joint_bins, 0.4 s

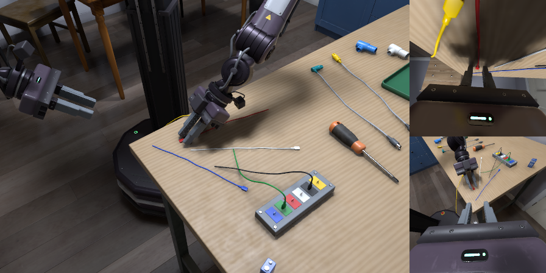R joints 69 22 -71 73 -67 26 -149, 499 83 159, -26 77 -58, 95 32 0, 28. L joints 47 89 -92 116 -11 7 55, 408 267 16, 45 -55 -71, 78 63 0, 22. Torso joints 725. Camera 951 473 605, -67 -19 -72, -23 97 -4

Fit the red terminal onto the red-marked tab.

128 128 128 128 128 128 128 64 128 128 128 127 129 129 128 0 128
